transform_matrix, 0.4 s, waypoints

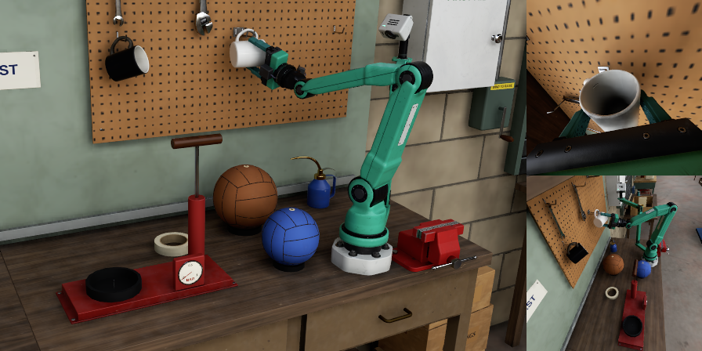R 400 -178 535, 86 -39 33, 20 -33 -92, 78. Camera -168 1727 845, 25 -91 -33, -96 -27 4
matrix: -0.463 0.202 0.863 0.400 -0.861 -0.331 -0.385 -0.178 0.208 -0.922 0.328 0.535; gripper: 0.078

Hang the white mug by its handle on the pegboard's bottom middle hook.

matrix: -0.582 0.160 0.797 0.409 -0.693 -0.611 -0.383 -0.198 0.426 -0.775 0.467 0.531; gripper: 0.068
